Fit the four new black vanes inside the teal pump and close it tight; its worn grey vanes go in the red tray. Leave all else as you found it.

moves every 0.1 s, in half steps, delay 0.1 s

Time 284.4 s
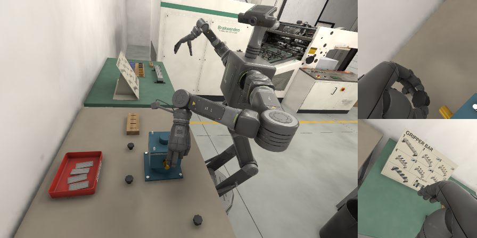C533 R521573580500600500400500501096t515488623i521606624m504606625r487607622l472604602e599564621 L515621361500600500501500600024t515472624i523434625m506434625r490458556l478458551e585568347

Re498500501 L476472516500472500500e450492514
Re498500501 L474472519500474500500e450472516
L468468525500464500500e435444527
L455462531499448498500e418422540
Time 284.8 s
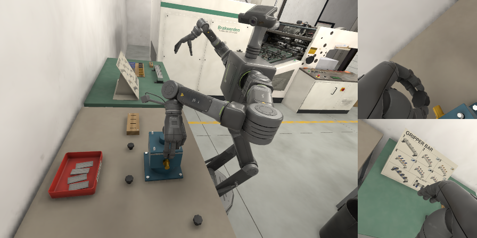C533 R521573579500600500400500501096t515488623i521606624m504606625r487607622l472604602e599564621 L510615365500600500480499598024t515472624i523434625m506434625r490458556l478458551e574565350

L446458536499438498500e405414559
L450470535500442500500e418438559
L459492530500450500500e436472549
L474512519500468500500e458494532
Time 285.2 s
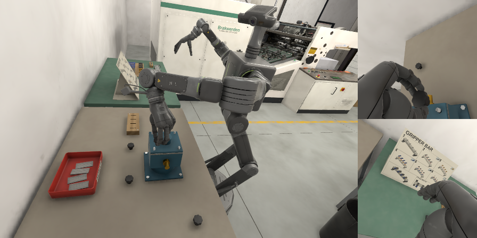C533 R521573580500600500400500501096t515488623i521606624m504606625r487607622l472604602e599564621 L500609373500600500441500580024t515472624i523434625m506434625r490458556l478458551e556550360

L489524506501486502500e481500514
L500520500
L504506499
hold
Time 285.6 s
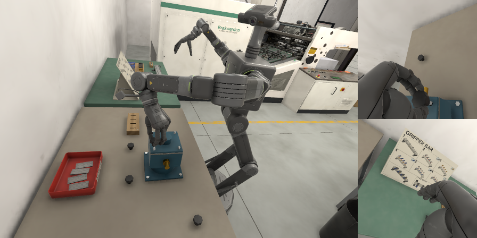C533 R521573580500600500400500501096t515488623i521606624m504606625r487607622l472604602e600564621 L497612374500600500432500574024t515472624i523434625m506434625r490458556l478458551e550549365

L502498499500500500500
hold
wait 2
L503498497
hold
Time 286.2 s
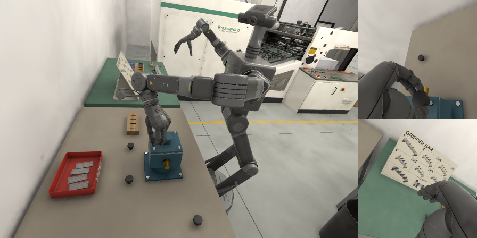C533 R521573580500600500400500501096t515488623i521606624m504606625r487607622l472604602e600564621 L497612374500600500432500574024t515472624i523434625m506434625r490458556l478458551e550549365

hold
hold
L502506499
L502512499
L502514499
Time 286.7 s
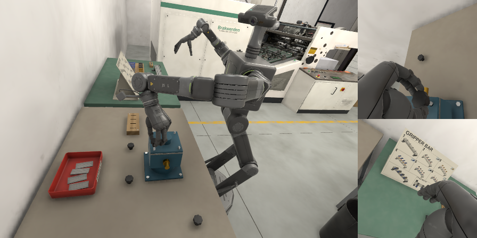C533 R521573580500600500400500501096t515488623i521606624m504606625r487607622l472604602e600564621 L498613374500600500432500574024t515472624i523434625m506434625r490458556l478458551e550549364

L500512500
L500510500
L502510499
L502510499
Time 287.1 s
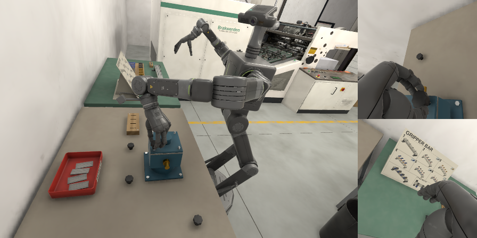C533 R521573580500600500400500501096t515488623i521606624m504606625r487607622l472604602e600564621 L498616374500600500432500574024t515472624i523434625m506434625r490458556l478458551e550550364

L502508499
L502504499
hold
hold
L502502499500550500500
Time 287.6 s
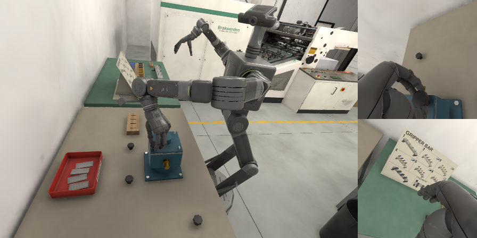C533 R521573580500600500400500501096t515488623i521606624m504606625r487607622l472604602e600564621 L497617374500600500432500574024t515473624i523434625m506434625r490458556l478458551e550551364

L502502499500600500500e545490469
L502502499500618500500
L504502499500620500500
L502504499500622500500
